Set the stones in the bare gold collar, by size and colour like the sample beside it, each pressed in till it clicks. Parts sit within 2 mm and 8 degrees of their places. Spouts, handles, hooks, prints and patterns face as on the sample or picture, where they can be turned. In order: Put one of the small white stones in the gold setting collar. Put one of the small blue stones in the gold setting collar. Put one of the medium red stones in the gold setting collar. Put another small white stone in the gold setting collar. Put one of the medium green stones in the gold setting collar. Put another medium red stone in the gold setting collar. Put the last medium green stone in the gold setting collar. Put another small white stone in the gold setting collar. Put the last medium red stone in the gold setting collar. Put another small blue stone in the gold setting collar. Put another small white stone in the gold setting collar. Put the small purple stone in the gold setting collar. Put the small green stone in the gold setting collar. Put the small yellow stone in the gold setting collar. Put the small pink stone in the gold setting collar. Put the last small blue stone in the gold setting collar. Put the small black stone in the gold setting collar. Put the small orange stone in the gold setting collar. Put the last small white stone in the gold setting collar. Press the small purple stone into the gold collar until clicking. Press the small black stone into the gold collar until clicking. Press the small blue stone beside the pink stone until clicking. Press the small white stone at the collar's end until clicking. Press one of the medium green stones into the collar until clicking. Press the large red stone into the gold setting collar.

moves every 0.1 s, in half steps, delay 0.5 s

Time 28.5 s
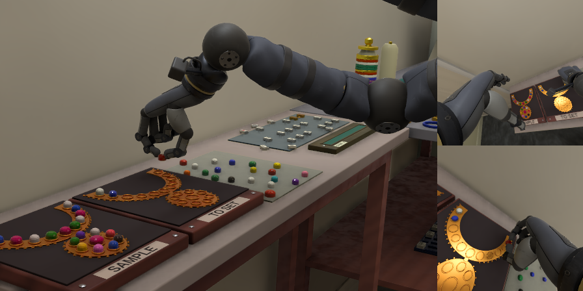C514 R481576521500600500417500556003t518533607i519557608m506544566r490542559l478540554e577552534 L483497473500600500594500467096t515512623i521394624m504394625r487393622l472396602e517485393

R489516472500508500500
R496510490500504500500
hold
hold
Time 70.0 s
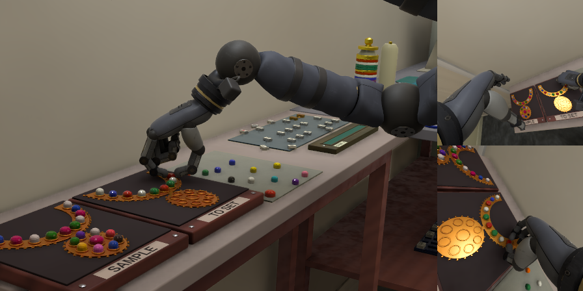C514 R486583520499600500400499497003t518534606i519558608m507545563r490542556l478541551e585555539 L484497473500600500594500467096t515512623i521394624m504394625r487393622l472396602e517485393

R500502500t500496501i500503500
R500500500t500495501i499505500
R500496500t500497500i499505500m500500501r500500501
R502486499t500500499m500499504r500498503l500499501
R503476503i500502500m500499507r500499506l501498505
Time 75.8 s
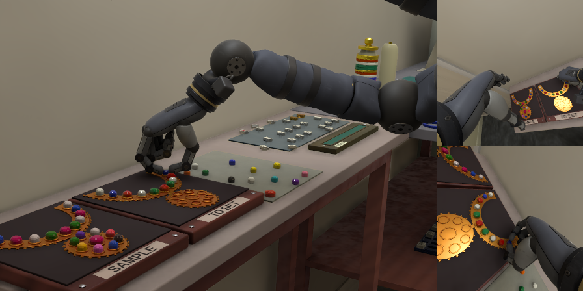C514 R484583525499600500400499497001t517534606i519557607m506544564r490543557l478541552e584553540 L484497473500600500594500467096t515512623i521394624m504394625r487393622l472396602e517485393

R500504500t500497500i500502500r500499501
R500502500t500496501i499504500
R500498500t500495502i499505500
R502494499t500496501i499506500m500499505r500498503l501498503
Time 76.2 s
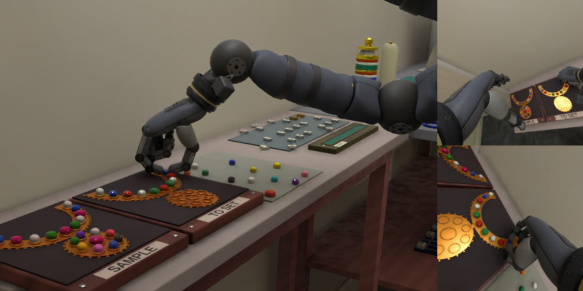C514 R484583525499600500400499497002t517534606i519556607m506545563r490543556l478542551e584553540 L484497473500600500594500467096t515512623i521394624m504394625r487393622l472396602e517485393

R502486499t500498500m500498507r500498506l500499503
R500476503t500501499m500498508l501498505
R507470520m500500506
R516470539r500500502l500500502
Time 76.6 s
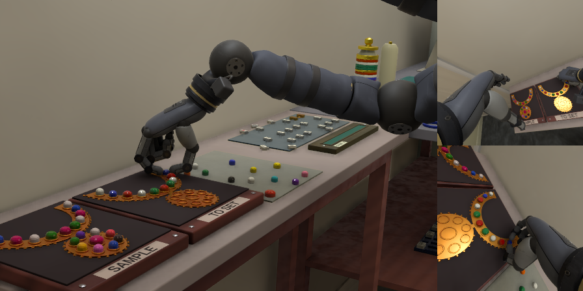C514 R483584525500600500400500497005t517532606i519558607m506545563r490542557l478542551e584553540 L483497473500600500594500467096t515512623i521394624m504394625r487393622l472396602e517485393

R526478563r500500502l500500502
R533490580m500500501r500500502
R535504586m500500501r500500502e540488534
R533512583r500500502l500500502
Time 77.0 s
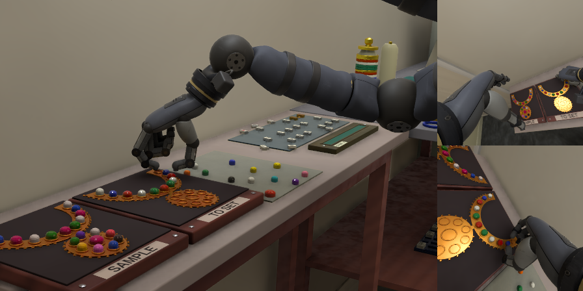C514 R484581525500600500400500497010t517529607i518564607m506543570r490540562l478540554e584552540 L483497473500600500594500467096t515512623i521394624m504394625r487393622l472396602e517485393

R528528569
R521540551
R511540528
R505530509l501499500
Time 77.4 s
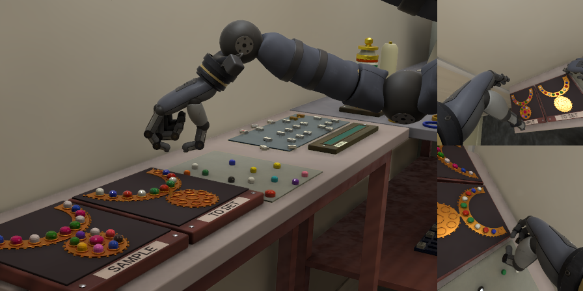C514 R489576538500600500400500497009t517530606i518564607m506544573r490540564l478540558e589550546 L483497473500600500594500467096t515512623i521394624m504394625r487393622l472396602e517485393

R501516502
hold
hold
hold
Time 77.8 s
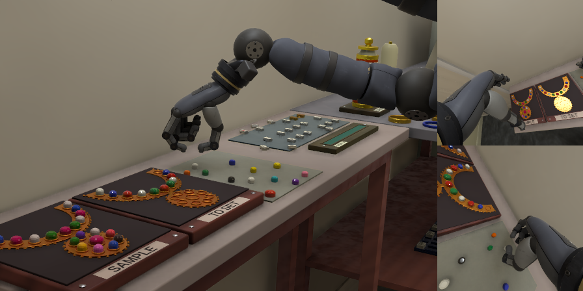C514 R495582553500600500400500497009t517530606i518564607m506543574r490540566l478540559e597549550 L483497473500600500594500467096t515512623i521394624m504394625r487393622l472396602e517485393

R499510498t500505500i500496500
R499518498
R502514499i500496500
Ri500495500
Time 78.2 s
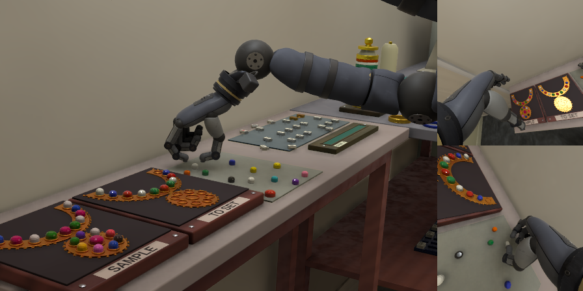C514 R495586554500600500400500497009t517530606i518564607m506543574r490540566l479539559e598551550 L483497473500600500594500467096t515512623i521394624m504394625r487393622l472396602e517485393

hold
Rt500501500i500495500
Rt500502500i500495500
Rt500500499i500499499r500500499
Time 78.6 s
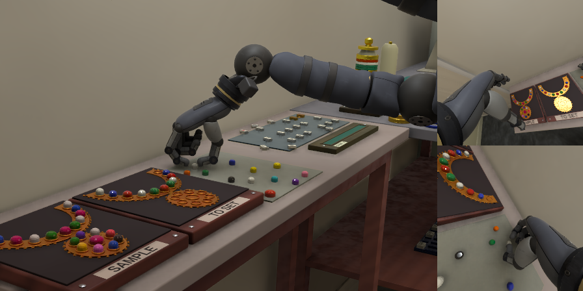C514 R495588554500600500400500497004t517534606i518561608m506543574r490540566l479539559e598551549 L483497473500600500594500467096t515512623i521394624m504394625r487393622l472396602e517485393

Rt501502498i501497498m500500497r500500497l500501498
Rt501503497i501497497l501500497
R500498500i501496499m500500497r500500497
R499480498t500503499i500498499m500500497r500500497l500500498
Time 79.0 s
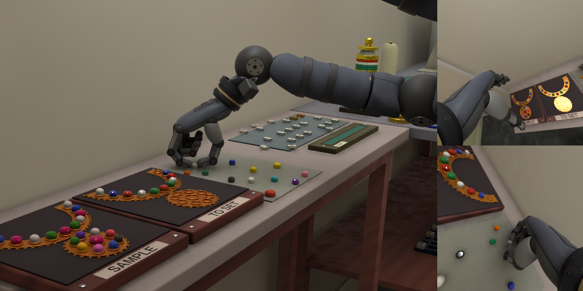C514 R495588554500600500400500497001t517535607i518558608m506543574r490540566l479539559e598552549 L483497473500600500594500467096t515512623i521394624m504394625r487393622l472396602e517485393

R496460493m500500497l500501498
R482446470r500501498
R468444445l500501499
R457460426
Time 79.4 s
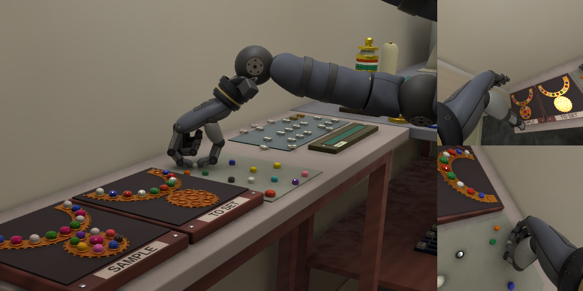C514 R495588554500600500400500497001t518534606i519557608m506544571r490540564l479539557e598552549 L483497473500600500594500467096t515512623i521394624m504394625r487393622l472396602e517485393

R450482419
R453498422
R459510432
R475516456
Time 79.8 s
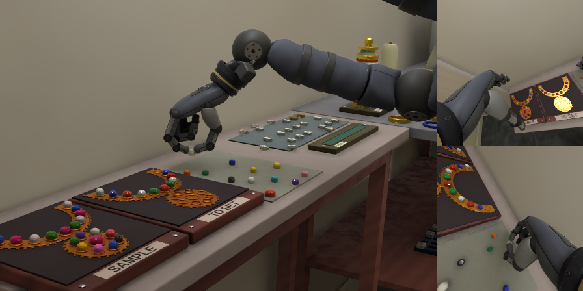C514 R494581552500600500400500497001t517534606i518557608m506544568r490540561l479540555e595549549 L483497473500600500594500467096t515512623i521394624m504394625r487393622l472396602e517485393

R487520476
R496514493
hold
R501500502
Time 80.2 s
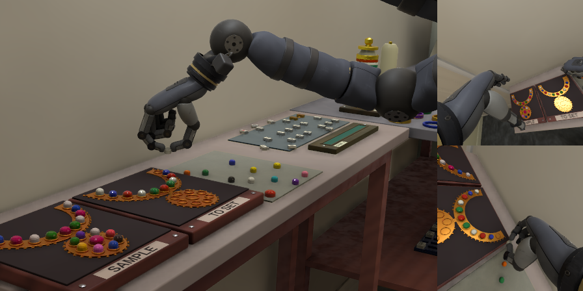C514 R483576533500600500400500497001t517535606i518557608m506544568r490541561l479540555e584548543 L483497473500600500594500467096t515512623i521394624m504394625r487393622l472396602e517485393

hold
R500502500i501496499
R500510500t501504498i501495498m500501499r499501498l500500499
R502518499m500501498l500501498
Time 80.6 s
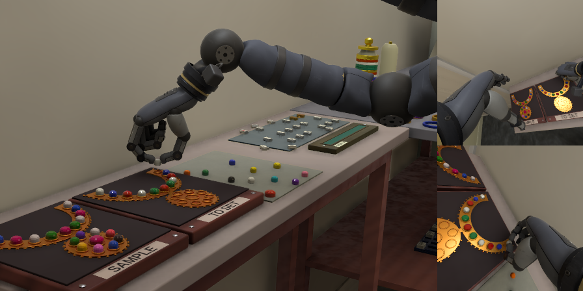C514 R480579528500600500400500497001t517535606i518557608m506544568r490541561l479540555e581550539 L483497473500600500594500467096t515512623i521394624m504394625r487393622l472396602e517485393

R502516499t501505498m500500497r500501498
R500512500m500500497r500501498l500501498
R500512500r500501498
R502514499i501495497
R500514497t500507497i501494497m500501499r500501499
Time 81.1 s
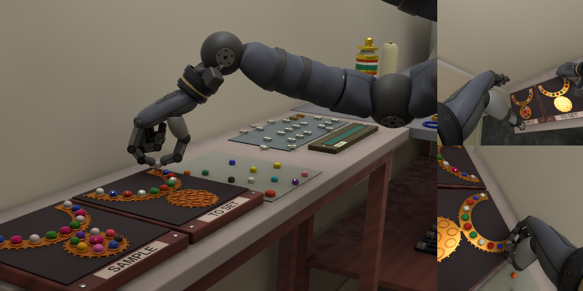C514 R480581528500600500400500497001t518534606i519557608m506544567r490541560l478540554e581550539 L483497473500600500594500467096t515512623i521394624m504394625r487393622l472396602e517485393

Rt501508497i501493497r500501499l500500499
Ri501492497
Rt501509496i501491496m500500499
Rt501507497i501493497
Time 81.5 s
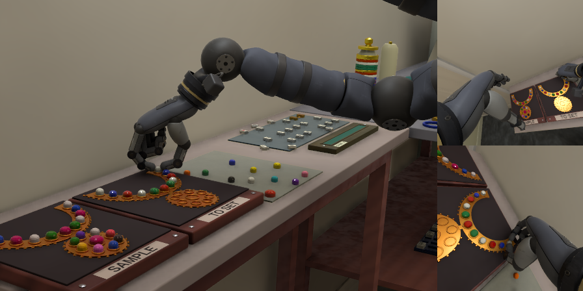C514 R480583528499600500400499497001t518534606i519557608m507544564r490542557l478542552e582551538 L483497473500600500594500467096t515512623i521394624m504394625r487393622l472396602e517485393

R502508499t500503499i500498499
R502504499t500499500i500501500m500500501
R502502499t500497500i500502500m500500501
Rt500495502i499504500
R500498500t500495501i499505500
R500494500i499506500m500499505r500498503l501498502
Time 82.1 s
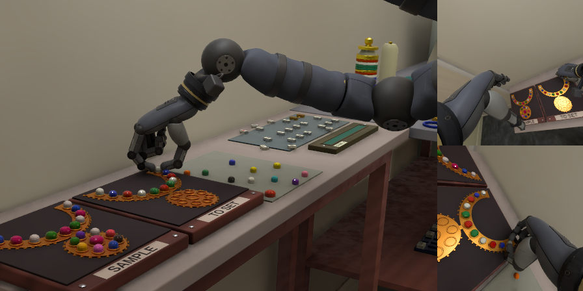C514 R480583528499600500400499497002t517534606i518557608m507545563r490543556l478542551e582552538 L483497473500600500594500467096t515512623i521394624m504394625r487393622l472396602e517485393

R500486500t500500499m500500506r500499503l501498505
R506476500m500500506r500498506l500499504
R525470502m500500505l500499503e520490523
R551472506500498500500m500499505l500500502
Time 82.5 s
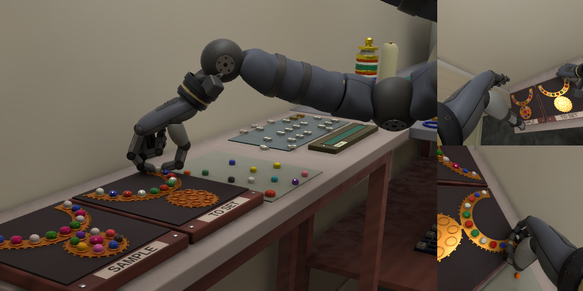C514 R480583528500600500400500497004t517532606i518558608m507545564r490543556l478542551e582552538 L483497473500600500594500467096t515512623i521394624m504394625r487393622l472396602e517485393

R577482509r500500502
R596490512499498498500r500500502l501500502
R603496511499496498500r500500502
R603500511r500500502l500500502
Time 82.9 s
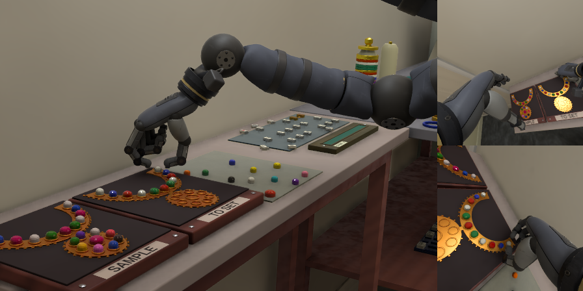C514 R480581528500600500400500497010t517529606i518564608m507545569r490542560l478540555e582551539 L483497473500600500594500467096t515512623i521394624m504394625r487393622l472396602e517485393

R601502510499496498500l500500502
R603504511r500499501
R603508511500498500500
R600514511500496500500
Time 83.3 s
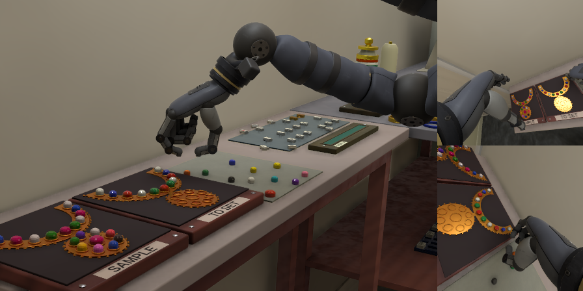C514 R493576530499600500400499496009t517530606i518565608m507544574r490541563l478540557e595551548 L483497473500600500594500467096t515512623i521394624m504394625r487393622l472396602e517485393

R587524509499496498500
R568534507
R539538505499498498500
R515532502
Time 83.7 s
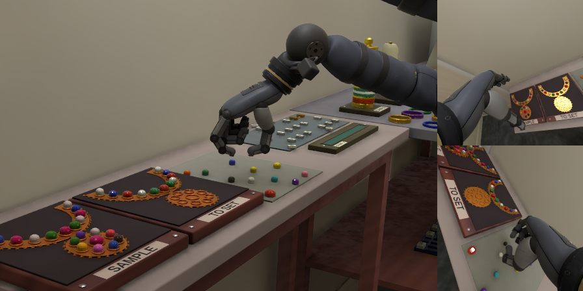C514 R519577532500600500400500493009t517530606i518565608m507544574r490541566l478539559e617550556 L483497473500600500594500467096t515512623i521394624m504394625r487393622l472396602e517485393

R503518500
hold
hold
hold
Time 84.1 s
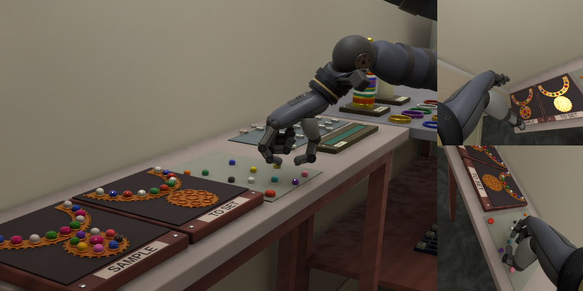C514 R538582535499600500400499491009t517530606i518565608m507544574r490540566l478539559e638542561 L483497473500600500594500467096t515512623i521394624m504394625r487393622l472396602e517485393

R500510500t501505500i501495500
R500518500
R500514500t500504500
Ri501495500
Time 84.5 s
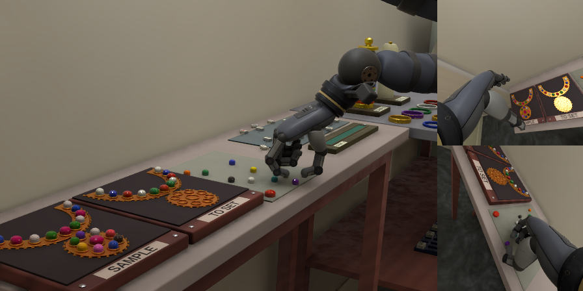C514 R540586535500600500400500491009t517530606i518565608m507544574r490540566l478539560e641541561 L483497473500600500594500467096t515512623i521394624m504394625r487393622l472396602e517485393

Ri500495500
Rt500501500i500495500
Rt501499499i500499499
Rt501502498i501498498m500500498r500501498l501500498
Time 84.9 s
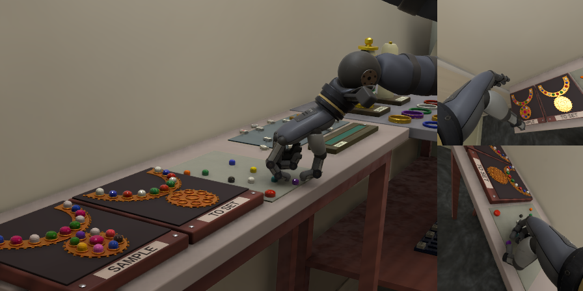C514 R540588535500600500400500491004t518533606i518561608m507544574r490540566l478539560e641542561 L483497473500600500594500467096t515512623i521394624m504394625r487393622l472396602e517485393

Rm500500497r500500497
Rt500504499i500497499m500500497l501500497
R499496498500498500500t500503499m500500497r500500497
R497482497500496500500t500502499i500498499m500500497r500500497l500500498
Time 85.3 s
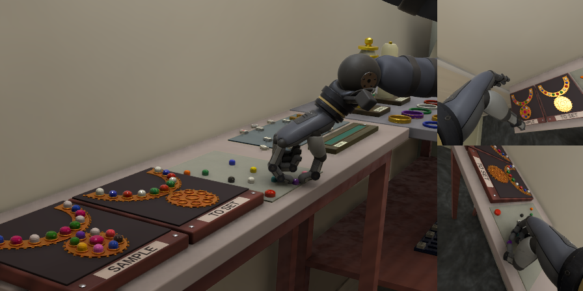C514 R540589535500600500400500491001t517534607i518557608m507544574r490540566l478539560e641542560 L483497473500600500594500467096t515512623i521394624m504394625r487393622l472396602e517485393

R492466494500494500500i500498499m500500497r500501498l500501498
R469452479500492500500
R446452462500488500500
R431464454500488500500
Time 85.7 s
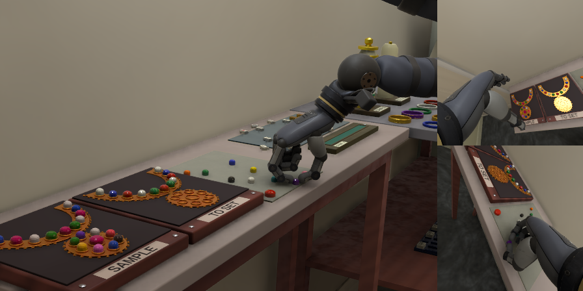C514 R540589535500600500400500491001t518534606i519557607m507544571r490540563l479539557e641542560 L483497473500600500594500467096t515512623i521394624m504394625r487393622l472396602e517485393

R426478448500488500500
R423488445500488500500
R421492447501488502500
R421496447501488502500
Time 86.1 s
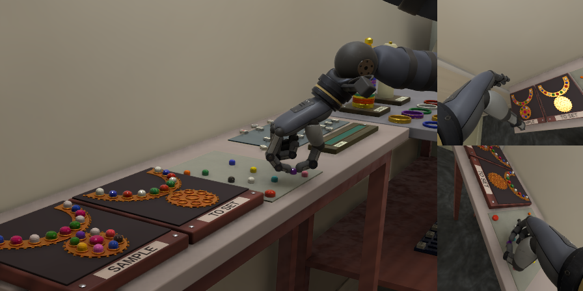C514 R537582533500600500401500486001t518534606i518557608m507544568r490541561l479540555e636543561 L483497473500600500594500467096t515512623i521394624m504394625r487393622l472396602e517485393

R423498445500488500500
R423500445500490500500
R424504447501490502500
R430508450500488503500t500503499i501497499m500500499r499501499l500500499
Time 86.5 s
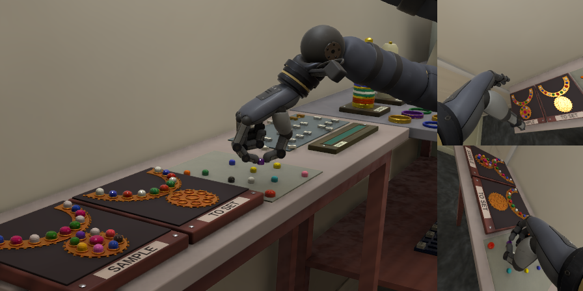C514 R521576522500600500403500477001t518534606i518557608m507544568r490541561l479540555e615552555 L483497473500600500594500467096t515512623i521394624m504394625r487393622l472396602e517485393

R439510458500488503500i501497498r499501498
R459514472500490500500t500504498i501496498m500501498l500501498
R480516486500494500500m500500497r500501498
R493512495m500500497r500501498l500501498
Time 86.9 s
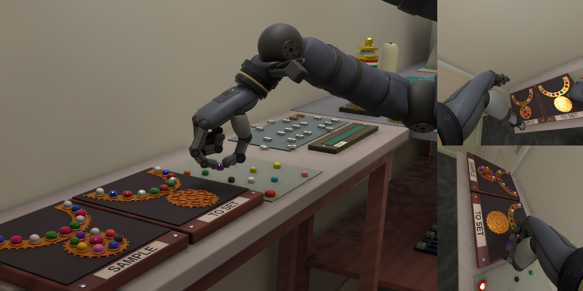C514 R503576510501600500405501468001t518534606i518557608m507544568r490541561l479540555e595554546 L483497473500600500594500467096t515512623i521394624m504394625r487393622l472396602e517485393

R500504500500500503500t500502499i500498499m500500499l500500499
Rm500500501r500500501l500499501
Rm500500503l501499502
R499502498t500503499r500499502
